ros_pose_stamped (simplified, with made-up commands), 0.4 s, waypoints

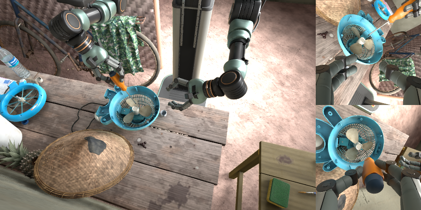R 482 -185 973, 4 47 -88, -37 83 42, 19, tips 0 -15 143, 12 19 146, -12 22 146. L 464 28 911, -1 -83 -55, -68 -40 62, 40, tips 0 29 145, 12 -28 146, -12 -28 146. Camera 857 130 1497, -49 -21 -85, -28 96 -7
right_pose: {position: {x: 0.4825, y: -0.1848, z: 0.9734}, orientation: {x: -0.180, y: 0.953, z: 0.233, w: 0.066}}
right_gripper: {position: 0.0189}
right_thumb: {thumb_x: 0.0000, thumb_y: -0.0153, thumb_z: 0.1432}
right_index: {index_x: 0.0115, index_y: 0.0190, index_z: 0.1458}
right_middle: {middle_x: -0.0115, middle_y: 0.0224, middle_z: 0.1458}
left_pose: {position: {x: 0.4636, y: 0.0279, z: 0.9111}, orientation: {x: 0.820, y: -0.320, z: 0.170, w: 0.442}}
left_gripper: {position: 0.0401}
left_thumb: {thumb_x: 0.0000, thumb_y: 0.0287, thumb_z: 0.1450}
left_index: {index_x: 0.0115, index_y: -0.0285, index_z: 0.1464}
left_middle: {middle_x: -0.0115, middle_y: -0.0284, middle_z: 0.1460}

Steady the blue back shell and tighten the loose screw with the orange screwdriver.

right_pose: {position: {x: 0.4855, y: -0.0842, z: 0.9642}, orientation: {x: -0.308, y: 0.883, z: 0.337, w: 0.107}}
right_gripper: {position: 0.0038}
right_thumb: {thumb_x: 0.0000, thumb_y: 0.0126, thumb_z: 0.1284}
right_index: {index_x: 0.0115, index_y: -0.0054, index_z: 0.1356}
right_middle: {middle_x: -0.0115, middle_y: -0.0034, middle_z: 0.1361}
left_pose: {position: {x: 0.4776, y: 0.0350, z: 0.9342}, orientation: {x: 0.748, y: -0.511, z: 0.229, w: 0.358}}
left_thumb: {thumb_x: 0.0000, thumb_y: 0.0289, thumb_z: 0.1450}
left_index: {index_x: 0.0115, index_y: -0.0286, index_z: 0.1464}
left_middle: {middle_x: -0.0115, middle_y: -0.0285, middle_z: 0.1460}
